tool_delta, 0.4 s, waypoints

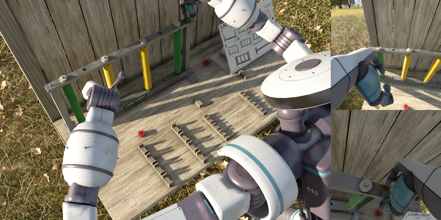R 77 943 1276, 0 100 0, -34 0 94, 8, tips 24 36 134, 27 75 136, 9 56 79. L -248 892 738, 23 88 40, 86 0 -50, 22, tips 24 -28 134, 25 -87 135, 9 -54 93. Base. Camera 1326, -3 80 60, 100 4 0

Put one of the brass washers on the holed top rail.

R500499507500500500492t501507497i501494497m500500500 L500500499t500500500i500500500m500500500 B500500500
